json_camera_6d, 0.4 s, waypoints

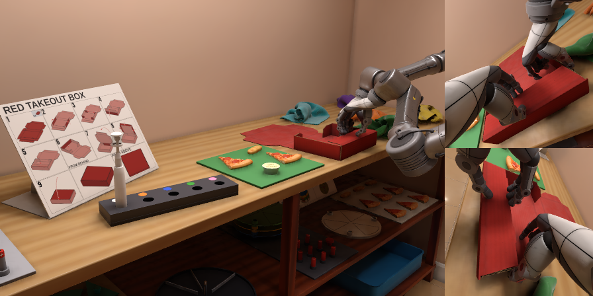R 505 -45 1686, 19 93 33, -97 23 -11, 47, tips 12 8 133, 16 95 134, 6 47 80, -11 44 72. L 471 -55 1564, -7 93 36, 72 30 -63, 30, tips 17 -37 130, 25 -84 136, 7 -81 135, -11 -83 131. Base. Camera 1360, 0 -96 -30
{"right": {"position": [0.505, -0.045, 1.686], "rotation": [0.179, 0.294, -0.939, -0.966, 0.234, -0.111], "gripper": 0.047, "thumb": [0.012, 0.008, 0.133], "index": [0.016, 0.095, 0.134], "middle": [0.006, 0.047, 0.080], "ring": [-0.011, 0.044, 0.072]}, "left": {"position": [0.471, -0.055, 1.564], "rotation": [0.694, -0.219, 0.686, 0.717, 0.298, -0.630], "gripper": 0.030, "thumb": [0.017, -0.037, 0.130], "index": [0.025, -0.084, 0.136], "middle": [0.007, -0.081, 0.135], "ring": [-0.011, -0.083, 0.131]}, "base": [0.000, 0.000, 0.000]}

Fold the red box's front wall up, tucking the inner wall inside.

{"right": {"position": [0.510, -0.026, 1.692], "rotation": [0.180, 0.289, -0.940, -0.951, 0.294, -0.092], "gripper": 0.044, "thumb": [0.013, 0.010, 0.133], "index": [0.019, 0.093, 0.135], "middle": [0.006, 0.047, 0.080], "ring": [-0.010, 0.044, 0.071]}, "left": {"position": [0.472, -0.045, 1.565], "rotation": [0.695, -0.207, 0.688, 0.716, 0.290, -0.635], "gripper": 0.091, "thumb": [0.007, 0.020, 0.128], "index": [0.025, -0.089, 0.135], "middle": [0.007, -0.090, 0.135], "ring": [-0.012, -0.089, 0.131]}, "base": [0.000, 0.000, 0.000]}
